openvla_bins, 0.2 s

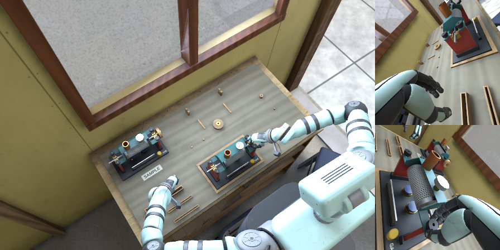R 316 96 1564, 1 46 89, -93 -33 18, 15, tips 12 24 104, 19 52 105, 6 52 105. L -63 280 1506, 2 44 90, -30 86 -41, 29, tips 13 -19 104, 20 -60 106, 6 -60 106. Base. Camera 1609, -3 -44 -90

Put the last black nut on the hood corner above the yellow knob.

128 128 128 128 128 128 66 127 117 130 128 136 130 128 132 129 128 128 128 128 128 128 92 128 128 128 128 128 128 128 128 128 128 128 128
